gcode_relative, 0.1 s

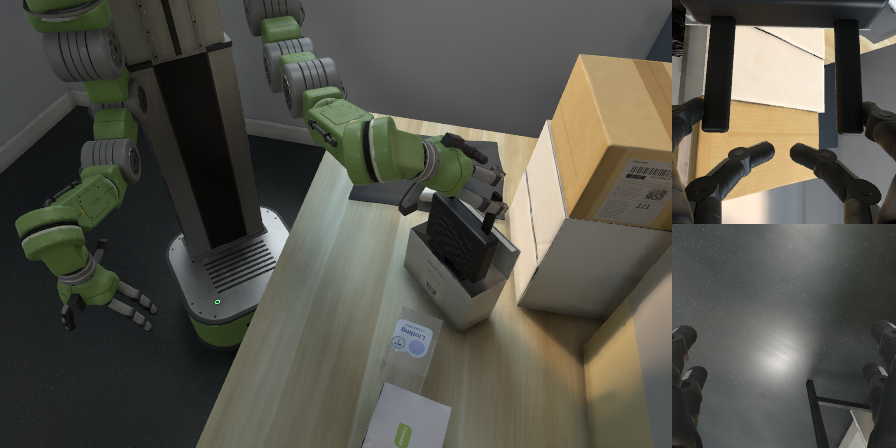R 445 -348 38, 0 1 -100, 52 85 0, 126, tips 18 -74 147, 18 74 147, -18 74 147, -18 -74 147. L 695 282 322, 2 86 -52, -100 3 0, 109, tips 19 62 145, 18 -63 146, -18 -15 144, -18 13 142. Camera 1058 -203 823, -58 34 -75, 50 87 0

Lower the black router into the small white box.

T2 G91 G1 X0.0 Y0.0 Z-14.5 A0.0 B0.0 C0.0 S94.5
